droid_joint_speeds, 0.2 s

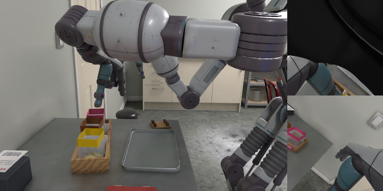R joints 52 8 -5 125 8 -115 9, 667 -189 209, 0 0 -100, 100 0 0, 119, tips 21 -14 152, 30 130 154, 6 130 155. L joints 104 45 -75 74 119 -98 -91, 744 267 222, -2 -2 -100, 54 84 -2, 83, tips 22 14 152, 21 -125 154, 9 -54 93. Torso joints 462. Base. Camera 713 1006 418, -10 -96 -26, -99 10 0

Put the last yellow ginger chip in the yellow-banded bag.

done
